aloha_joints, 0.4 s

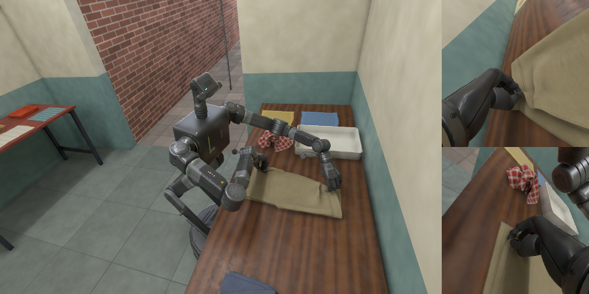R joints 74 10 -95 119 50 -59 22, 262 138 26, 9 1 -100, 1 100 1, 0, tips 18 48 121, 29 55 125, 3 54 125, -12 50 122, -28 52 109. L joints 63 29 -54 66 79 -50 -40, 658 141 33, 24 -8 -97, -53 82 -20, 0, tips 18 -47 121, 23 -58 126, 4 -50 123, -12 -49 122, -28 -52 110. Torso joints 252. Base. Camera 761 -824 986, -50 64 -58, 83 54 -13
[1.102, 0.514, -0.940, 1.155, 1.371, -0.873, -0.694, 0.00, 0.018, -0.047, 0.121, 0.023, -0.058, 0.126, 0.004, -0.050, 0.123, -0.012, -0.049, 0.122, -0.028, -0.052, 0.110, 1.290, 0.180, -1.649, 2.074, 0.872, -1.027, 0.391, 0.00, 0.018, 0.048, 0.121, 0.029, 0.055, 0.125, 0.003, 0.054, 0.125, -0.012, 0.050, 0.122, -0.028, 0.052, 0.109, 0.252, 0.000, 0.000, 0.000]

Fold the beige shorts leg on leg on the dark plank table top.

[1.097, 0.519, -0.927, 1.156, 1.374, -0.855, -0.692, 0.00, 0.020, -0.072, 0.107, 0.020, -0.035, 0.116, 0.005, -0.046, 0.121, -0.012, -0.050, 0.122, -0.027, -0.051, 0.110, 1.322, 0.130, -1.647, 2.064, 0.908, -1.094, 0.412, 0.00, 0.020, 0.071, 0.107, 0.020, 0.038, 0.118, 0.004, 0.045, 0.120, -0.012, 0.051, 0.122, -0.028, 0.051, 0.109, 0.252, 0.000, 0.000, 0.000]
